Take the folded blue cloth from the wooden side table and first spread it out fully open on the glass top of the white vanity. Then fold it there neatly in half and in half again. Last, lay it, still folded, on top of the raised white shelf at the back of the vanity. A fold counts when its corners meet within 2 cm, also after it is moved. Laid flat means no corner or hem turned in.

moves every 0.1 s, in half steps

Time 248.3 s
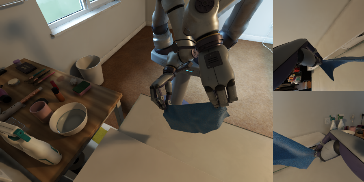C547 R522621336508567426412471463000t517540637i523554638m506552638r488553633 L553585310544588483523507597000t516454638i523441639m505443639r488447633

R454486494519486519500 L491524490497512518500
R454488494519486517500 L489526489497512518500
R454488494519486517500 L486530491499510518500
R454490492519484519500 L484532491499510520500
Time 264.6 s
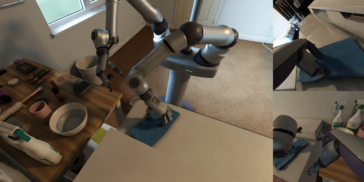C547 R467621376554579472455500411071t517488636i528614637m506537599r489531588 L518657340501600499411501546055t515486637i525416638m506414638r486420634

L502484500
L500466500t501498500i500501500m500501500r500501500
L500454500t501503500i501493500m500495500r499489500
L500452502t500507500i501489500m500491500r499486500
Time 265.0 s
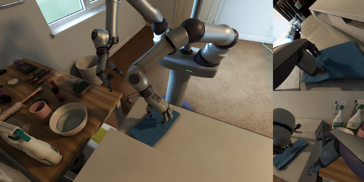C547 R467621376555579472455500411071t517488636i528614637m505537599r489531588 L518650340501600499411502546054t516485637i526415638m505414638r485418634

L500458500t500507500r499487500
L500472500
L500490500
Lm500499500
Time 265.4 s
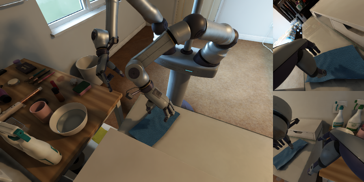C547 R467621376555579472455500411071t517488636i528614637m505537599r489531588 L518644340502600499411502546069t516491637i526405638m505406638r484405634

hold
hold
Lt500502500i500497500m500505499r500501500
Lt500508501i501491501m500519496r501513499
Lt500515500i501485500m500544479r503534490
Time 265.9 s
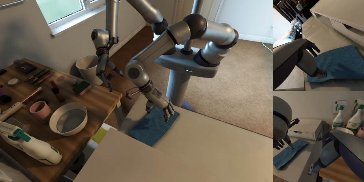C547 R467621376554579472455500411071t517488636i528614637m506537599r489531588 L518644340502600499411502546072t516498638i527399639m506420635r485414633

Lt500517498i501486499m500548466r504553470
Lt500512498i501490499m500532472r503545464
hold
Lm500505492
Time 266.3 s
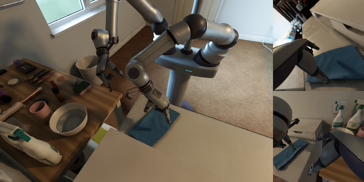C547 R467621376554579472455500411071t517488636i528614637m505537599r489531588 L518644340502600499411502546073t516512636i528386638m506461603r489466597

Lr500505490
Rt500507501i500498500 L500500500502500500500t500493501i500503501r500503492
Rt500513501i499492501 L504498496514506507500t500487501i499509501
Rt500515501i499487501 L508496492527512513500t500485501i499511501
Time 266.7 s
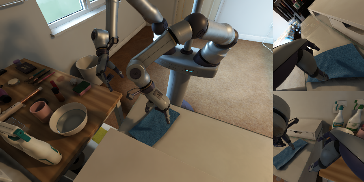C547 R467621376554579472455500411058t517498637i528608638m506537599r489531588 L518644340498600506412496548058t517502637i528392639m505463599r489469589

Rt500513500i499487500 L511494489533516518500t500488500i499510499
Rt499512500i499490500 L513494489535520520500t500488500i499509499
Rt499514500i499490500 L515492489535522522500t500487500i499510500
Rt500514500i499489500 L515492489535524526500t500487500i499513500
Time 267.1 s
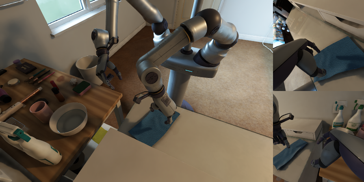C547 R467621376555579472455500411034t516514637i526593639m506537599r489531588 L520642339486593533423469556036t516487637i526406638m505463599r489469588

Rt500510500i499490500 L515492489533526530500t500489500i499512500
R502500498502500500500t500502500i499489500 L517492487530530532500t500498500i499511500
R508504494506500500500t500501500i499495500 L519494489526532533500t500499500i499505500
R517506487510502501500t500501500i499495500 L519494489522532537500t500499500i500505500
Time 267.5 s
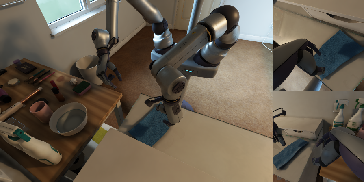C547 R468622376554580474454502411023t516520637i525582639m506537599r489531588 L523640337474579556448440561024t516481637i525418638m505463599r489469588

R525510481512502503500i500496499 L517490489518532539500t500497500
R531512478514502505500t501507499i499490498m500498496r500499497 L517490489512534541500i499504499m500501499r500500499
R533514476516502505500t500501500i500499500m500500499r500500501 L516492491506532540500t500493499i499508499m500502496r500501496
R537516472516502505500i500503501m500500501r500500501 L516492491502532542500t500499500i500499500m500500499r500501500
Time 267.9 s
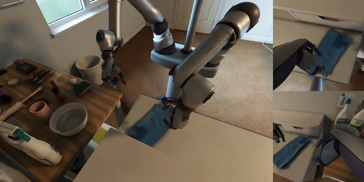C547 R475625371551584482453510412016t517524637i525577638m505536597r489530587 L527637336468565569485425564015t516476637i525425638m506464597r489470586

R540516470514502507500 L517496489498532540500m500499501r500500501
R542514470514504509500t500499500i500502500 L517498487492530540500m500499502
R539516472514506509500 L513504489488528539500
R539516472511506511500 L506512490484526537500
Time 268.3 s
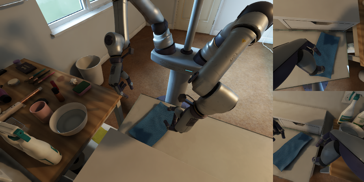C547 R484629365546588490449516415019t516522637i525580638m506536599r489530588 L529637333465559572522430568019t516477637i525420638m506463598r489469588

R541518472511506511500 L502516492480526533500
R539520472509506512500 L500516494479524529500
R537520474507508514500 L496518496475522527500
R539524474507510514500 L496518496473522525500
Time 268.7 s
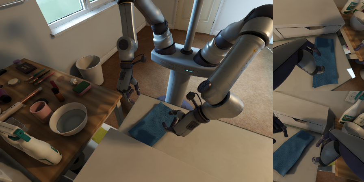C547 R492633359536593494443517420019t516522637i525580638m506536599r489530588 L529641332464564567548451573019t516477637i525420638m506463598r489469588

R537524474505508514500 L496516498471520521500
R537528476503508514500 L496516498471516519500
R535528478501508512500 L496514500471514515500
R535530478501508512500 L496514498471514511500
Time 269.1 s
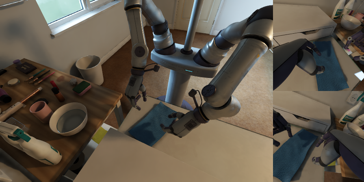C547 R500640354526596495437513424019t516522637i525580638m505536599r489530588 L528645331463574557562474574019t516477637i525420638m505463598r489469588

R535530478501508512500 L496512500472514509500
R533528480499506512500 L496510500474512507500
R529526481497506512500 L496510500476510503500
R525524483495506512500 L496508500478510501500
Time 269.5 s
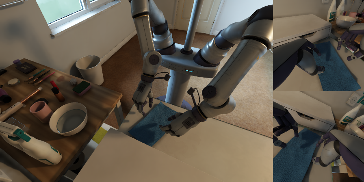C547 R506646350517598493432506427019t516522637i525580638m505536599r489530588 L527648330465583544569490572019t516477637i525420638m505463598r489469588

R521520487495506510500 L498506502484506501500
R516514491498506508500 L498506500492502502500
R510506495498502504500
hold
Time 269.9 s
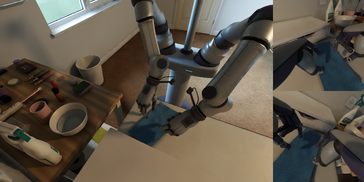C547 R509648348512599490430501429019t516522637i525580638m505536599r489530588 L527649330465585540570495571019t516477637i525420638m506463598r489469588

L500500500
hold
R500502500 L500502500
R500510500 L500510500
R500516500498500502500 L500518500
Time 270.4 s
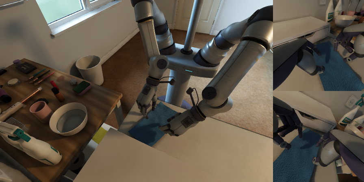C547 R509649348512599490430501429019t516522637i525580638m506536599r489530588 L527650330465585540570495571019t516477637i525420638m505463598r489469588

R498518500 L500520500
R500520500 L500520498
R500520500 L498520498
R500520500498500502500 L498522500
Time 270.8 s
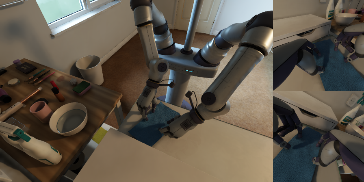C547 R509653348511599489430500429019t516522637i525580638m506536599r489530588 L527654330465585540570495571019t516477637i525420638m506463598r489469588

R500520500 L500522500
R500518500 L500518500
L500512500
R500508500
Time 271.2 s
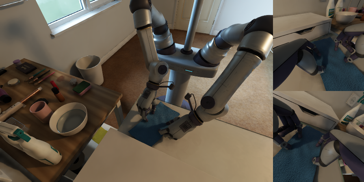C547 R509656348510599488430499429020t517522637i525580638m505536599r489530588 L527657329465585540570495571020t519478637i525420638m505463598r489469588

R500508500500500502500 Lt496500500
hold
Rt500501500 Lt495501500
Rt500503500i500497500 Lt496497500i500502500
Rt500505500i500495500 L498506502t497495500i500504500
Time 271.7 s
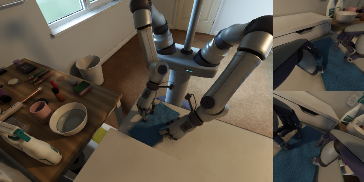C547 R509656348510599488430499429019t517522637i525579638m506536599r489530588 L527657330465585541570494571019t520477637i525420638m506463598r489469588

R500506500 Li500504500
Rt500504500i500495500 Lt497495500i500504500
Rt499504500i499495500 Lt497495500i500504500
Ri499495500 Li499504500
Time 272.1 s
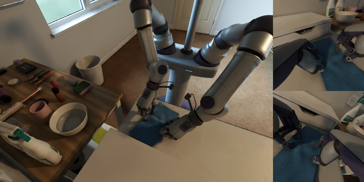C547 R508656348510599488430499429012t517526637i524573638m506536599r489530588 L527657330465585541570494571012t520473637i525425638m506463598r489469588

Rt499504500i499495500 Lt496495500i499505500
Rt499504500i499495500 Lt496495499i499505500
Rt499504500i499495500 Lt496494499i500505500
Rt499504500i499495500 Li500505500
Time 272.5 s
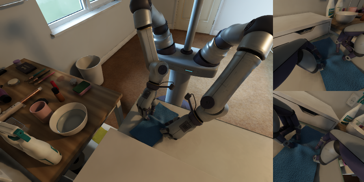C547 R508656348510599488430499429005t517530637i524567638m506536599r489530588 L527657330465585541570494571006t521469637i524431638m505463598r489469588

Rt499504500i499494500 L500506500t496496500i499506500
Rt499504500i499494500 Lt496496500i499506500
Rt499505500i499494500 Lt496501500i499507500
Rt499505500i499494499 Li499507499
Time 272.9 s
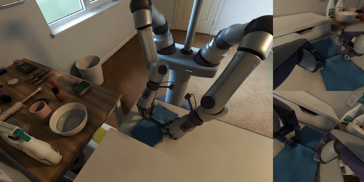C547 R508656348510599488430498429000t517534637i523560639m505536599r489530588 L527657330465585541570495571002t521468637i524436639m505463598r489469588

Rt499505500i499493499 Li499508499
Rt500505500 Li499508499
Rt500506500i500495499 Li499507499
Rt500502499i500498499 Li499507498
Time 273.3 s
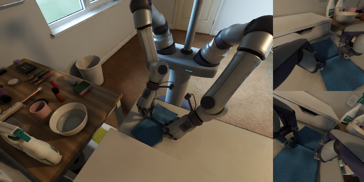C547 R508656348510599488430498429000t517537638i523555638m505536599r489530588 L527657330465585540570495571000t520469637i523444638m505463598r489469588

Rt500514496i499487495m500499497r500500498 Lt497488497i499512495m500501498r500500498
Rt502525491i498476488m500498495r500499495 Lt498476493i498522490m500502495r500502495
Rt503532487i498470483m500498495 Lt500469488i498528484m500502495
Rm500498495r500499495 Lm500502495r500501495
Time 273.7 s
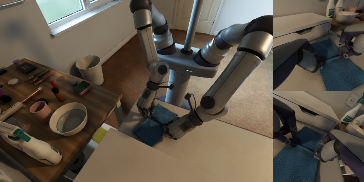C547 R508656348510599488430498429000t517538637i523553638m505536596r489530584 L527657330465585541570495571000t520465636i522449637m506465594r489471584

Rm500498495r500499495 Lt500469488i498528483m500502495r500501495
Rm500498495r500499495 Lm500502495r500501495
Rm500498495r500499495 Lt500469488m500502495r500501495
Rm500498495r500499495 Lt500469488m500501495r500501495
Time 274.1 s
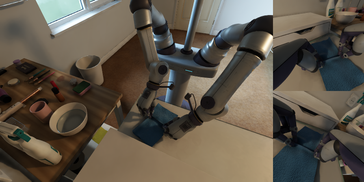C547 R509656348510599488430498429000t518539637i523554638m506534592r489528578 L527657330465585540570495571000t520464636i522448637m506468588r489472578

Rm500498495r500499495 Lm500501495r500501495
Rm500498495r500500495 Lm500501495r500500495
Rm500499495r500500496 Lm500501495
Rm500499495 Lm500500496r500499498
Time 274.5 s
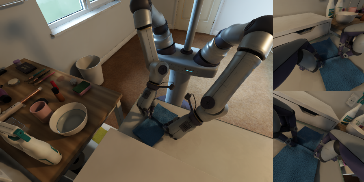C547 R509656348510599488430498429000t518539637i523554638m505533588r489528572 L527657330465585540570495571000t521464636i522448637m505469582r489472572

Rm500499495
Rm500499495 Lm500499498r500500499
Rm500499495
Rm500500496
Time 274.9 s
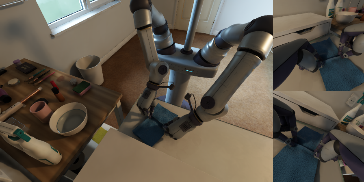C547 R509656348510599488430498429000t518539637i523554638m505532582r489528571 L527657330465585540570495571000t521464636i522448637m506468578r489472570

Rm500500496
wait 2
Rt502527489i498474486m500500501r500500501 Lt499473490i498525486m500500502r500500502
Rt500509496i500495496m500502505r500501508 Lt498490496i500504496m500499509r500499508
Rt499488500i502519501m500500511r500503512 Lt496509500i502479501m500496513r500498515
Rt499480501i503525501m500502510r500503512 Lt496517500i503472501m500496515r500497515
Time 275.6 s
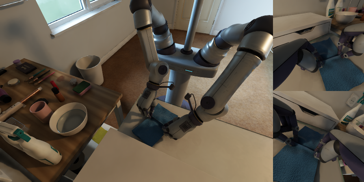C547 R509656348510599488430498429000t518539636i523557637m506533585r489529578 L527657330465585540570495571000t520463635i523443637m505467587r489471579

Rt499477501i503526500r500502509 Lt495520501i503471500m500497512
Rt498481500i501514499m500504509r500501506 Lt495518501i502480499
R502506502500500500500t498487500i500505500 Lt495513500i501488499
Rt499491499 Lt495509500i500500501
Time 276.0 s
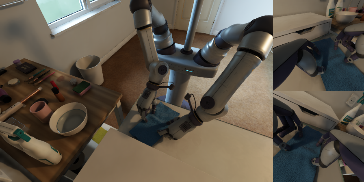C547 R508656347510599488429498429026t517517636i525583638m505536597r489531588 L527657330465585541570495571028t519482636i526412637m506464598r489469588

R502506502t499495500 Lt494506500i499506501
Rt499500500i500499500 Lt496498501i500502501
Rt500509500i500495499m500499499r500499499 Lt498483499i499511499m500501497r500501497
Rt500515499i499490498m500498495r500498495 Lt500471495i498521495m500502495r500502495
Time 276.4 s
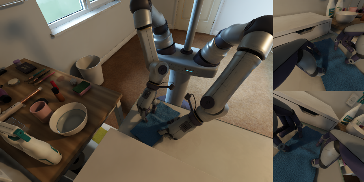C547 R509656348510599488429499429026t517516636i525581638m506536598r489531588 L527657330465585541570494571025t519482637i525418638m506464598r489469587

Rt501520498i499486497 Lt500469493i498524494m500502495
Rt500513499i499490498m500498495r500499495 Lt499482496i499513496m500502495r500501495
Rt500505500i500497500m500498495r500499495 Lt498497501i500501501m500502495r500501495
Rt499500501i500501501m500498495r500499495 Lt498503502i500496502m500502495r500501495
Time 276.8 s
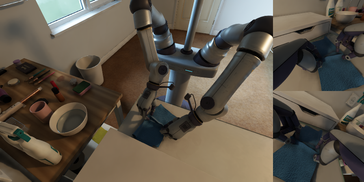C547 R509656348510599488429498429001t518533635i524569636m505534591r489529581 L527658330465585540570495571000t519456632i524437634m506466592r489471581

Rt499498501i500502501m500498495r500499495 Lt498504502i501495502m500502495r500501495
Rm500499495r500500496 Lt497505502i500496502m500501495r500501495
Ri500501501m500500498r500500499 Lt497506503i500496502m500501495r500500496
Rt499497501i500501501m500501502r500501502 Li500497501m500499498r500499499
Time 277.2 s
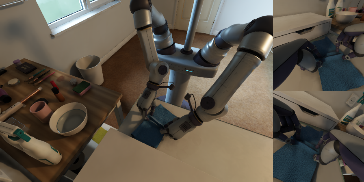C547 R509656348510599488429498429002t518533635i524571637m506532586r489528576 L527657330465585540570495571000t519458634i524431637m506468586r489472575

Ri500501501m500502505r500501504 Li500498501m500499502r500499503
Rm500502506r500501505 Lm500499505r500499505
Rm500501505r500501505 Lt497505501m500499506r500499506
Rm500501504 Lm500498505r500499505
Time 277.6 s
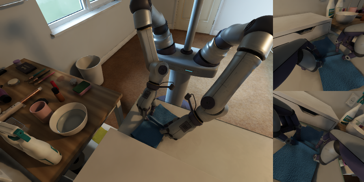C547 R508656348510599488429498429004t518532636i524572638m505534592r489529582 L527657329465585540570495571000t520460635i524429638m505467589r489471579

R500502502m500501503r500500503 L500502502i500499500m500498504r500499504
R500496502 L500496502m500499504r500500504
R502490500m500501502r500500502 L500490502m500499503r500500503
R502486500 L500486502t498509501i500498500m500498505r500499505
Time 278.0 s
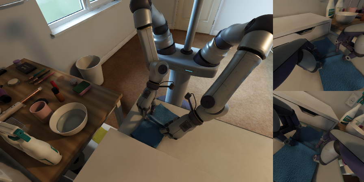C547 R509655348510599488429498429006t517530636i524572638m506535595r489529585 L527656330465585540570495571000t517463636i524428638m506465594r489471584

R500488500t500494500i501506500m500501503r500501504 L500488500t499514501i501493501
R500494500t500490500i501510500m500501503r500501503 L500494500t500514501i501490501m500499503
hold
Li500496500
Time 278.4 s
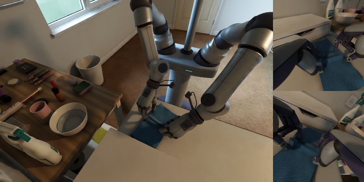C547 R509654348510599488430498429020t517522636i525581638m505536598r489530588 L527655330465585540570495571020t517478637i525419639m506464598r489469588

hold
hold
R504482500 L500486498
R512468499 L500474494500502500500
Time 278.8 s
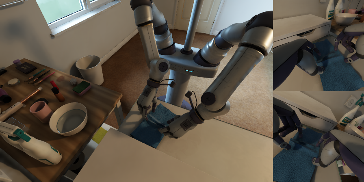C547 R509651348510599488430498429022t517520636i525582638m506536599r489531588 L527653329465585540570495571022t517479637i525418639m506464598r489469588

R532478496500502500500 L497478480502506496500
R550496493 L496492462504510494500
R560504493500502500500 L496498454506514494500
R560504493 L498500452506514492500
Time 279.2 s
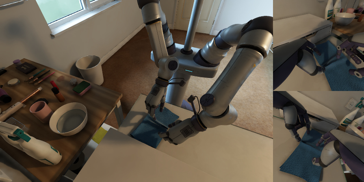C547 R520650346510599488428498430022t517520636i525582638m505536599r489531588 L526651322472584546576490564022t517479637i525418639m506464598r489469588

R560506493500502500500 L496506458504512492500
R558508493500504500500 L498512466502508496500
R546514494 L499518480502504498500
R530524496 L498522492
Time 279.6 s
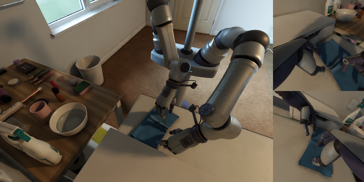C547 R531653345509599487427498432022t517520636i525582638m505536599r489531588 L526654316478584550579486560022t517479637i525418639m505464598r489469588

R514528499 L498524498
R506526500 L500520498
R500514500 L500514500
R500508500
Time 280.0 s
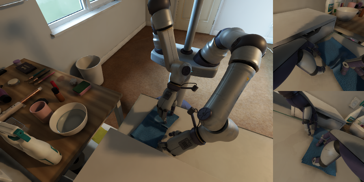C547 R532656345509599487427498432022t517520636i525582638m506536599r489531588 L526657315477584550579486560022t517479637i525418638m506464598r489469588

Rt499500501
hold
R500508502
R500508506500496502500
R501508510500490502500
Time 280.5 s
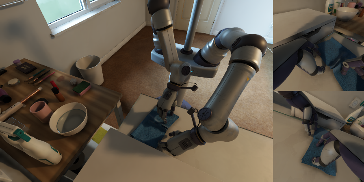C547 R532656345510599487428498431021t518521637i525582638m506536599r489531588 L526657315477584550579486560022t517479637i525418638m506464598r489469588

R501508512500488502500
R501508514500488500500t498498500
R499508514500488500500t497497500
R499508514500486502500t497496500 Li500499500
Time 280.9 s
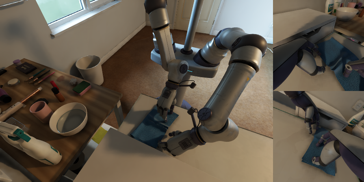C547 R533656347511599488434498425020t518522637i525582638m506536599r489531588 L526657315477584550579486560022t517479637i525418638m505464598r489469588

R499508514500486502500t496496500
R499508514500488500500 Li500499499
R499508514502488500500t496496500
R499508514502488500500t496496501
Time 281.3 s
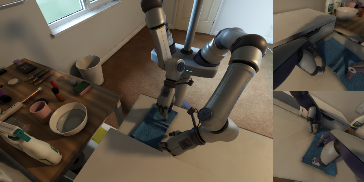C547 R533656350512599489441498419021t517521636i525582638m505536599r489531588 L526657315477584550579486560022t517480637i525418637m506464598r489469588

R499508510500492502500t496496501
Rt496496501
Li500499501
hold
R500510504500498500500
